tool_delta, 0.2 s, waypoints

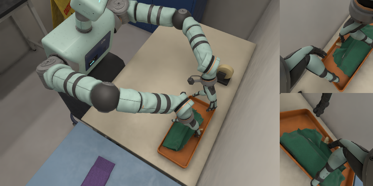R 197 848 338, -23 97 12, 86 26 -45, 81, tips 10 -24 97, 18 94 102, 4 97 104. L 270 791 437, -25 96 9, -67 -24 70, 75, tips 13 4 105, 18 -83 105, 3 -83 105. Base. Camera 883, -1 85 52, 100 1 0

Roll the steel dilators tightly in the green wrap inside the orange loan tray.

R499498498t500499499i500501500m500500500 L500500500500500500501t500500500i500499500m500500500 B500500500
